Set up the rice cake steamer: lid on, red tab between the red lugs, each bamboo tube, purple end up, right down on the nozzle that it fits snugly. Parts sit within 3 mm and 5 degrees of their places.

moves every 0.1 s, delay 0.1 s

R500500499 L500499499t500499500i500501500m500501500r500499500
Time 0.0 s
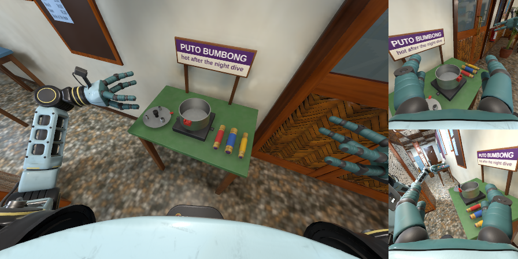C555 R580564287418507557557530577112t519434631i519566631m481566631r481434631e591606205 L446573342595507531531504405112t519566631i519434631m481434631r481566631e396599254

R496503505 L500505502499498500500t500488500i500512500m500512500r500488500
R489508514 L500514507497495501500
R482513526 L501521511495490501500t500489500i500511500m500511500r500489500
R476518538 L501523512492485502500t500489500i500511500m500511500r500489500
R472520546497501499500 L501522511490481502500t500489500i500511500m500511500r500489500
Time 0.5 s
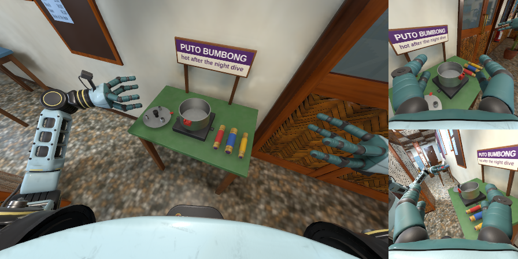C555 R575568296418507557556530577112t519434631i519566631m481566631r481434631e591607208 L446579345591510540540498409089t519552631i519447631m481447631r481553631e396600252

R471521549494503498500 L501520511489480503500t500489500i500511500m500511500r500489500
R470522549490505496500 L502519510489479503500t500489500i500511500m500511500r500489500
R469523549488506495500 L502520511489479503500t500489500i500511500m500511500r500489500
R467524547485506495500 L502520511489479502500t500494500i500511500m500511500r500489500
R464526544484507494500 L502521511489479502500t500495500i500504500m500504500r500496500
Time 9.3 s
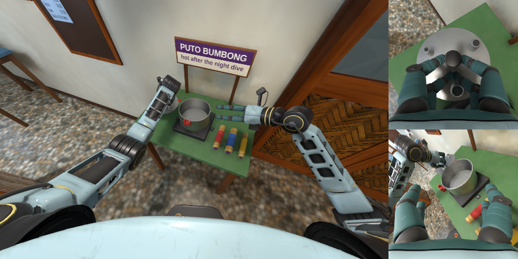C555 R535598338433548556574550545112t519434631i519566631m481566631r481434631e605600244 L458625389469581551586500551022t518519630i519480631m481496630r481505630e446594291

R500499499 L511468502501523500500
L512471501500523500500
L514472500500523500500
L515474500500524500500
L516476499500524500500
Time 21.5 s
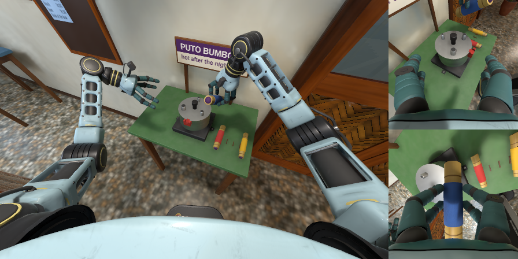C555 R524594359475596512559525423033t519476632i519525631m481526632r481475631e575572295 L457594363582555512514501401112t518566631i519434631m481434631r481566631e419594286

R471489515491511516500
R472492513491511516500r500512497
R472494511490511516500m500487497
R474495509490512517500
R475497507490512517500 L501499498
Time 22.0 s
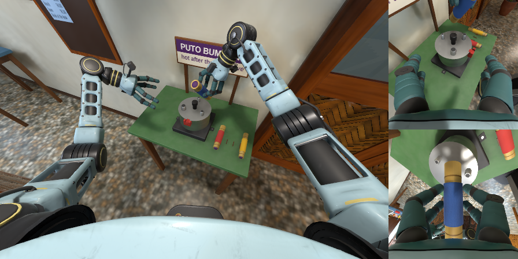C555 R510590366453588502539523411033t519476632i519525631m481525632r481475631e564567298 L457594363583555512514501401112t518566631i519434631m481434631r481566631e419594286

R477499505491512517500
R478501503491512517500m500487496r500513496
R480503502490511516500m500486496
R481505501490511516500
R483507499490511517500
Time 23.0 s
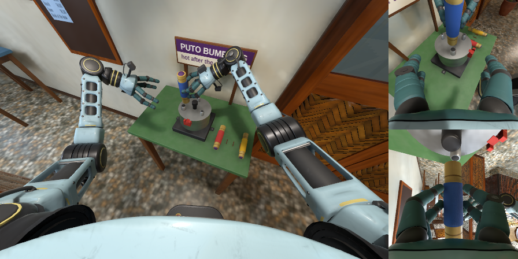C555 R492594368418557502499502400033t519476632i519525631m481525631r481475632e558579294 L457594363583555512514500401112t518566631i519434631m481434631r481566631e419594286

R496509497
R499505498r500515495
hold
hold
Rm500485495r500516495
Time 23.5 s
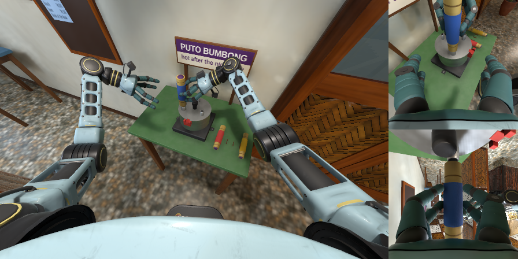C555 R490598367415553502497499400033t519476632i519525631m481525631r481475631e557581293 L457594363583555512514500401112t518566631i519434631m481434631r481566631e419594286

Rm500484495
hold
R502498498
hold
R502499497
Rm500483495r500517495
hold
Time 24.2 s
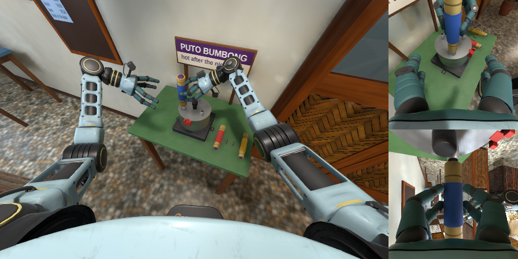C555 R490598367415553502497500400033t519476632i519525631m481525631r481475631e558581293 L457594363583555512514500401112t518566631i519434631m481434631r481566631e419594286

hold
R501502498
R501505498
R501507498m500482495r500518495
R501506498
R501506498
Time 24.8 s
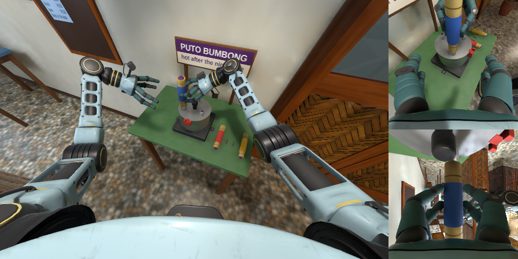C555 R490600367415553502497500400033t519476632i519525631m481525631r481475631e558582292 L457594363583555512514500401112t518566631i519434631m481434631r481566631e419594286

R501506498
R501508498
R501510498
R501511498m500481495r500519495
R501510499
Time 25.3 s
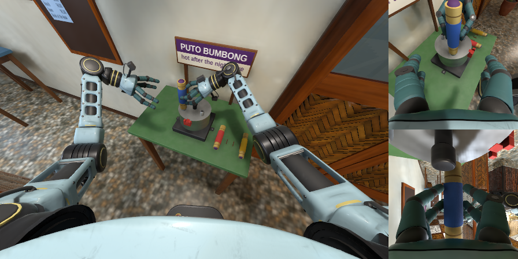C555 R490604367415553502497500400033t519476632i519525631m481525631r481475631e558583292 L457594363583555512514500401112t518566631i519434631m481434631r481566631e419594286

R501508499
R501506499
hold
R501501498m500480494
hold
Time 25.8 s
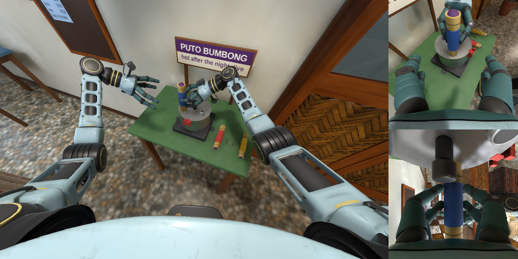C555 R490607367415553502497500400033t519476632i519525631m481525632r481475632e557583292 L457594363583555512514501401112t518566631i519434631m481434631r481566631e419594286

Rr500520494
hold
Rt500495500i500505500m500485495r500515495
Rt500489499i500510500m500492496r500508496
Rm500494496r500506496
Rm500496497r500504497
Rt500498500m500497498r500503498
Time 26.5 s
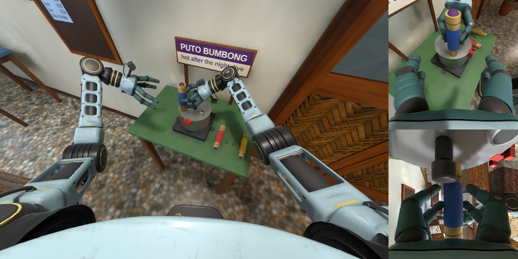C555 R490607367415553502497500400050t519466631i519533631m481526630r481474630e557583292 L457594363583555512514500401112t518566631i519434631m481434631r481566631e419594286

Rm500499499r500501499
Rm500500499r500500501
Rm500502500r500499500
Rm500503501r500497501
Rm500504501r500496500
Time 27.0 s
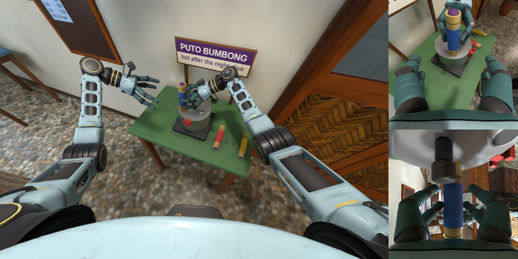C555 R490607367415553502497500400053t519465631i519534631m481528629r481472630e557583292 L457594363583555512514500401112t518566631i519434631m481434631r481566631e419594286

Rm500506501r500494501
Rm500506501r500494501
hold
hold
R502499498501500499500
R507496498502498497500
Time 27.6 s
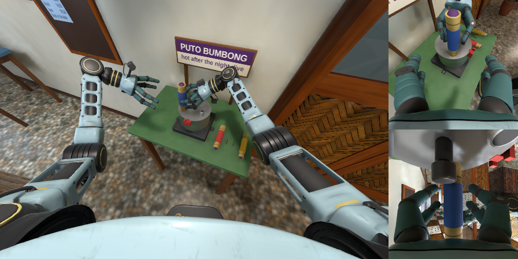C555 R490607367415553502497500400053t519465631i519534631m481534631r481466631e557583292 L457594363583555512514500401112t518566631i519434631m481434631r481566631e419594286

R513493498504496494500
R518491499507493490500
R520491498509490487500
R523493497510488484500
R525494495511488483500t500505500i500495500m500495500r500505500
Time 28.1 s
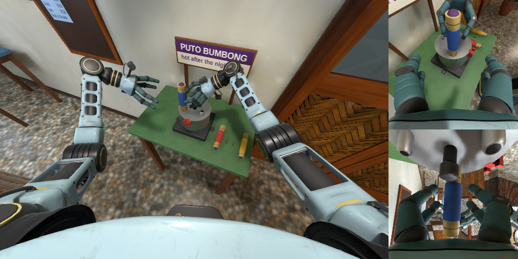C555 R497605367423564500507509401053t519465631i519534631m481534631r481466631e561579294 L457594363583555512514500401112t518566631i519434631m481434631r481566631e419594286

R528497493511488483500
R530499491511487483500t500505500r500505500
R533502490511487483500i500496500m500496500r500504500
R534504488511487483500t500509498i500486497m500486497r500514497e517503497
R536506485510488483500t500504499i500494499m500494499r500506499
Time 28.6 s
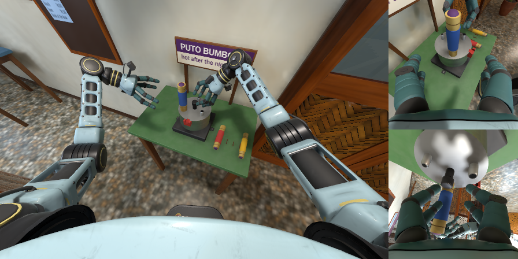C555 R510605364443582501529521407042t519471631i519529631m481529631r481471631e568578294 L457594363583555512514500401112t518566631i519434631m481434631r481566631e419594286

R537508482510488483500t500499500i500501500m500501500r500499500
R539511480510487483500t500496501
R540514478510487483500
R540516476510487483500
R540518474510487483500m500501501
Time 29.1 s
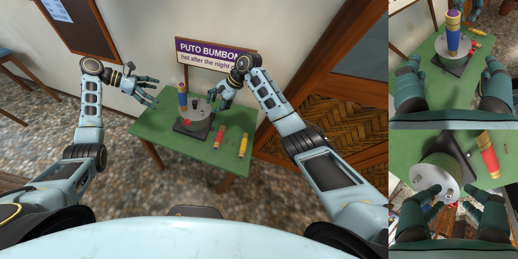C555 R527609357465594507552525418040t519472631i519527631m481527630r481473631e582583288 L457594363583555512514500401112t518566631i519434631m481434631r481566631e419594286

R540520473510488483500
R540522471510488483500e534511472
R538523470510487483500e533510470
R537524470510487483500
R535525470511487483500
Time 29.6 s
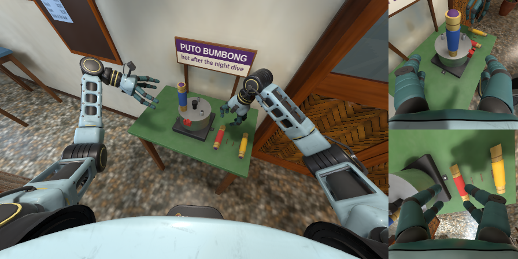C555 R545619345488598519572521434040t519472631i519528631m481528631r481472631e598588275 L457595363583555512514500401112t518566631i519434631m481434631r481566631e419594286

R534525470510488483500
R530525471510488483500
R527524473510488483500
R523523476510488484500
R520521479509489485500
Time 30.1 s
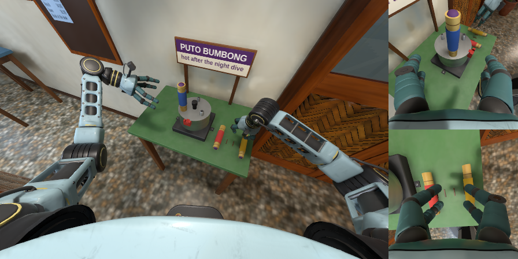C555 R560630334509593535587510452040t519472631i519528631m481528631r481472631e611586260 L457594363583555512514500401112t518566631i519434631m481434631r481566631e419594286

R514519483508491488500
R510516487506493491500
R505511492
hold
hold
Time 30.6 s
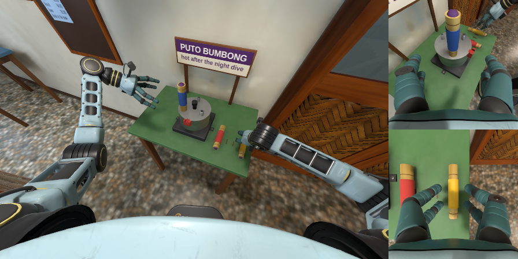C555 R565637328517587545593500463040t519472631i519528631m481528631r481472631e615585254 L457594363583555512514500401112t518566631i519434631m481434631r481566631e419594286

hold
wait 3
R499500500
hold
hold
hold
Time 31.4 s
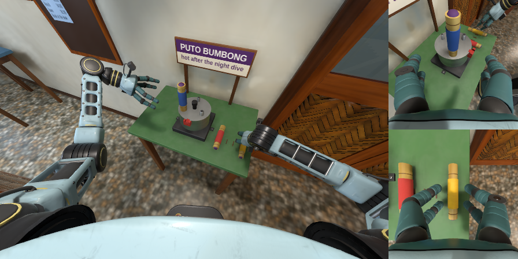C555 R565638328518587545593500463040t519472631i519528631m481528631r481472631e614586255 L457594363583555512514500401112t518566631i519434631m481434631r481566631e419594286

R501508503
R502516506500501500500
R503522508
R503523507
R502520505
R502516504
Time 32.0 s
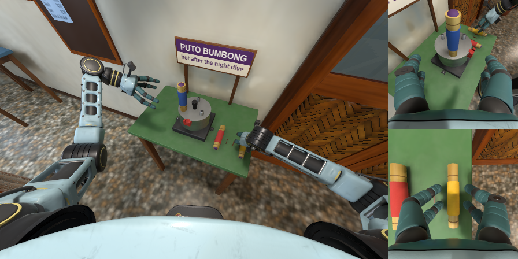C555 R566646331518588545593500462040t519472631i519528631m481528631r481472631e612589255 L457594363582555512514500401112t518566631i519434631m481434631r481566631e419594286

R502512503
R501509502
hold
hold
hold
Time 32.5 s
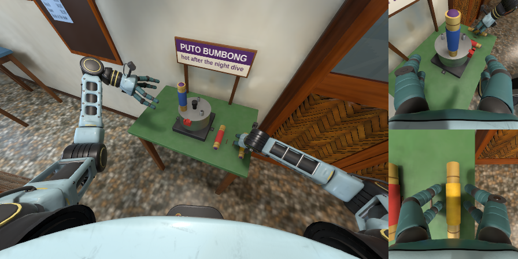C555 R567650333518588545593500462040t519472631i519528631m481528631r481472631e611590255 L457594363583555512514500401112t518566631i519434631m481434631r481566631e419594286

Rt500504500i500496500m500494499r500504500
Rm500494499
Rt500504500i500496500r500504500
Rt500504500i500496500m500496500r500504500
Rt500504500i500496500m500496500r500504500
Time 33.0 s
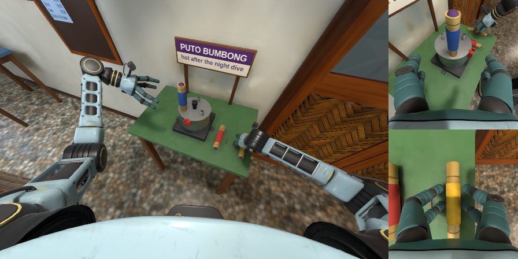C555 R567650333518588545593500462031t519476631i519524631m481523631r481476631e611590255 L457594363583555512514500401112t518566631i519434631m481434631r481566631e419594286

Rt500504500i500496500r500504500
Ri500496499m500496499r500504499
Rt500507497i500487496m500486495r500514495
Rt500513495i500479492m500477491r500523491
Ri500482493m500478492r500522492
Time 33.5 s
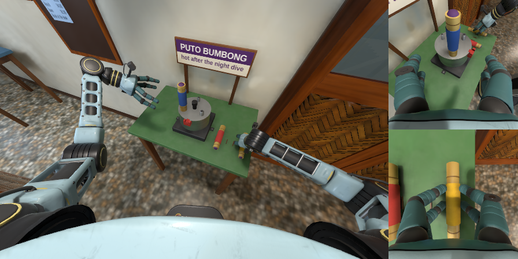C555 R567650333518588545593500462010t519485628i519512628m481520630r481479630e611590255 L457594363583555512514500401112t518566631i519434631m481434631r481566631e419594286

Rt500505498i500492496m500481493r500519493
R500500499t500490505i500515506m500500501r500501501
R500500499t500487506i500518507r500502501
R500496499t500489504i500520507
R500491500t500497501i500507502
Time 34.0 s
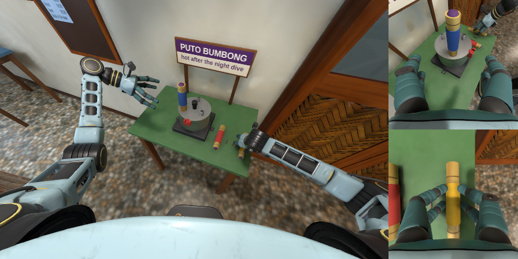C555 R567650333518588545593500462025t519479632i519521632m481522632r481478632e611590255 L457594363583555512514500401112t518566631i519434631m481434631r481566631e419594286

R500485500i500499500r500504500
R500481499i500496499m500497500
R500480499t500501499r500504499
R500480499m500496499
Rm500495499
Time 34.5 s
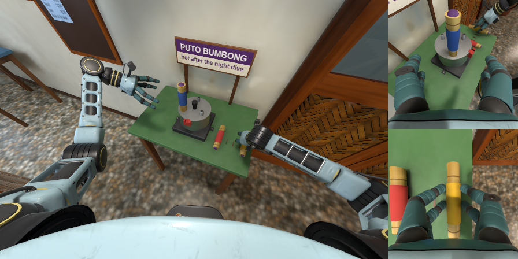C555 R567642333518587545593500463024t519480631i519520631m481522632r481479632e613587256 L457594363583555512514500401112t518566631i519434631m481434631r481566631e419594286

R500493499m500495498r500504498
Rm500494498
Rr500505498
hold
R500498500m500494498
R498493502499502503500r500506498
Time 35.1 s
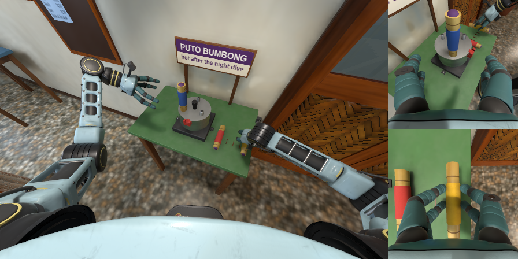C555 R567641333518587545593500462024t519480631i519520631m481521632r481479631e613587256 L457594363583555512514500401112t518566631i519434631m481434631r481566631e419594286

R495487504497505506500
R492484507495509511500m500493498
R490483509494511514500
R488482511493512516500
R486481513493513517500r500507499
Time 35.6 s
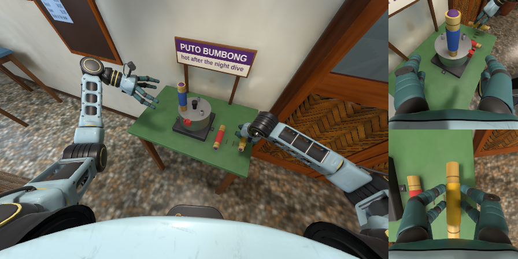C555 R563635336508593537586512450024t519480631i519520631m481521631r481479631e611587260 L457594363582555512514500401112t518566631i519434631m481434631r481566631e419594286

R484480515493513517500m500492498
R482480516493513517500r500507498
R480479518493513517500
R478479519493513517500r500508498
R477478520493513517500m500491498r500508498
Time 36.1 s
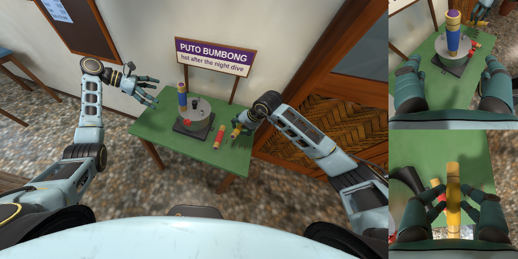C555 R554626344490596526569525432024t519480631i519520631m481521631r481479631e604588268 L457594363582555512514501401112t518566631i519434631m481434631r481566631e419594286

R476478521493513517500
R475478522493513517500m500491497
R475478523493513517500
R474478523493513517500m500491497
R474478523493513516500m500491497r500509497
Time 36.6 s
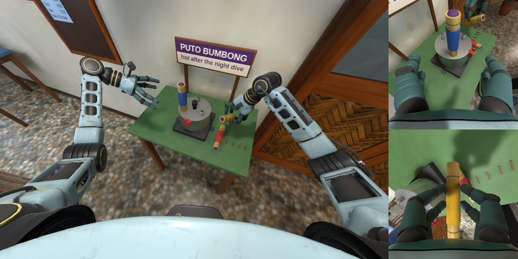C555 R543616354469593518546531417024t519480631i519520631m481521631r481479631e594587279 L457594363582555512514501401112t518566631i519434631m481434631r481566631e419594286

R473479523493513516500m500490497e472496520
R473479523494513517500
R473480523494514517500r500510497
R474481522494514517500
R475482522493514517500
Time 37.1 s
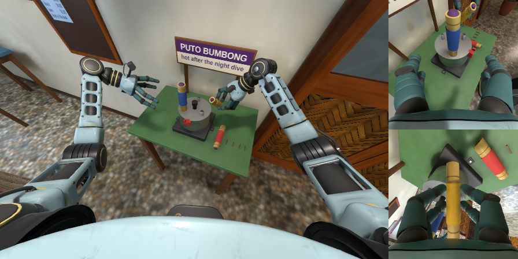C555 R530607364449585516520529406024t519480631i519520631m481521631r481479631e582585287 L457594363582555512514501401112t518566631i519434631m481434631r481566631e419594286

R476483521493513517500
R477484520493513517500
R478485519494514517500m500489497r500511497
R479487518494514517500
R481489516494514517500
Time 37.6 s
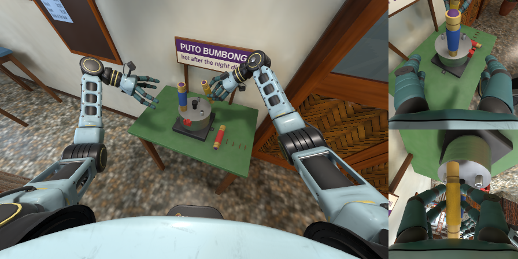C555 R519600374432571519493520402024t519480631i519520631m481521631r481479631e574581291 L457594363582555512514501401112t518566631i519434631m481434631r481566631e419594286

R483491515493514517500m500489496
R484492513493514517500
R487495511494513516500
R488498509494512515500m500488496
R491501506495510512500r500512496
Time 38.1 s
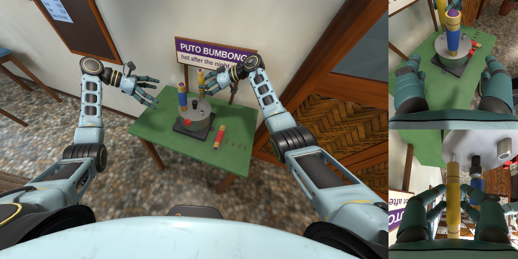C555 R512597380421555527471504404024t519480631i519520631m481520631r481479631e569583291 L457594363583555512514500401112t518566631i519434631m481434631r481566631e419594286

R493502504497507509500
R496503502499504505500
hold
hold
hold
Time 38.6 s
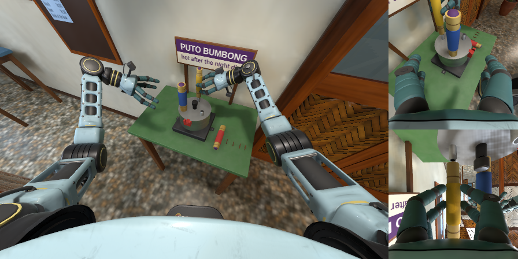C555 R509598382418549530465499407024t519480631i519520631m481520631r481479631e568584291 L457594363583555512514500401112t518566631i519434631m481434631r481566631e419594286

Rr500513496
Rm500487496
R501498498
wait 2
R501499498
hold
Rr500514495
Rm500486496
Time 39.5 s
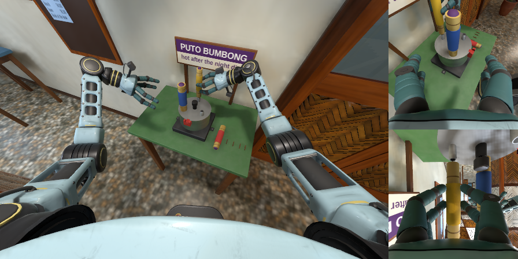C555 R509598382418549530465499407024t519480631i519520631m481520631r481480631e568585290 L457594363583555512514500401112t518566631i519434631m481434631r481566631e419594286

R501501498
R501504497
R502506497501500500500
R501506498
R501506499
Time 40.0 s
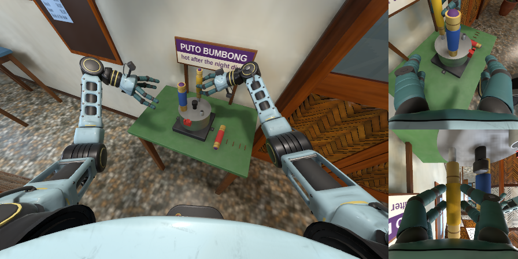C555 R510600381419549531465500407024t519480631i519520631m481521631r481480631e568586290 L457594363583555512514500401112t518566631i519434631m481434631r481566631e419594286

R500506499m500485495
R501507498
R501509498
R501510498r500514495
R500511498
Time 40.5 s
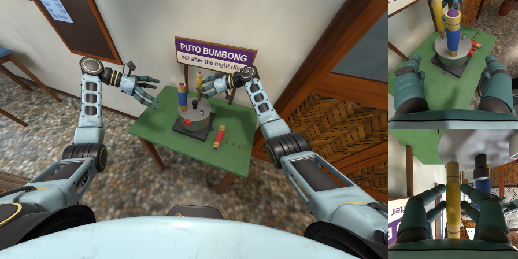C555 R510604381418549531465500406024t519480631i519520631m481521631r481480631e568587289 L457594363583555512514500401112t518566631i519434631m481434631r481566631e419594286

R500510498
R500508498m500484495
R501505499r500515496
hold
hold
